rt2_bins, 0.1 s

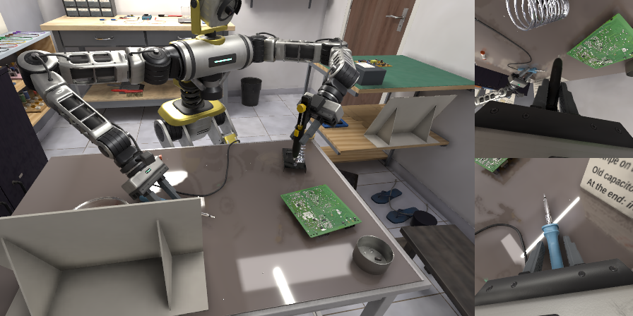R 379 -372 738, 60 33 -73, 48 -87 0, 38. L 502 -38 882, 0 -74 -67, 100 0 0, 21. Base. Camera 869 -575 1242, -62 54 -57, 64 77 3

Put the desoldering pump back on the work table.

0 128 128 128 128 128 128 167 128 128 128 128 128 128 255 128 128 128
